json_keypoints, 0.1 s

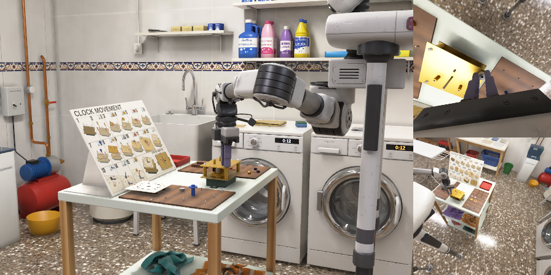R 561 50 82, 0 0 -100, -65 76 0, 14. Base. Camera 53 1456 403, 37 -91 -16, -93 -38 0
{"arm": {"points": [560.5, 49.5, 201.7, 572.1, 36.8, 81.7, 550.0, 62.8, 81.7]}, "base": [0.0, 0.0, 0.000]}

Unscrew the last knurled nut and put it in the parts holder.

{"arm": {"points": [559.8, 48.7, 202.6, 569.7, 46.0, 82.6, 550.6, 52.5, 82.5]}, "base": [0.0, -0.2, 0.000]}
